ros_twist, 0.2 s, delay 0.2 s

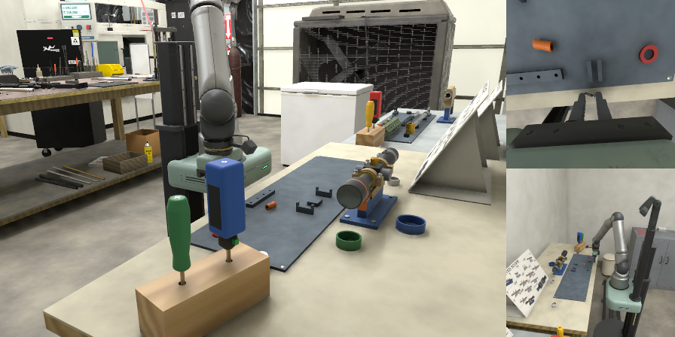R 269 -335 24, 0 0 -100, -1 -100 0, 19. Base. Camera 783 -1063 378, -48 82 -30, 87 50 -2

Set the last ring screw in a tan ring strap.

twist: {linear: {x: 0.171, y: -0.012, z: 0.025}, angular: {x: 0.00, y: 0.00, z: -0.17}}
gripper: {position: 0.000}
cmd_vel: {linear: {x: 0.000, y: 0.000}, angular: {z: 0.00}}
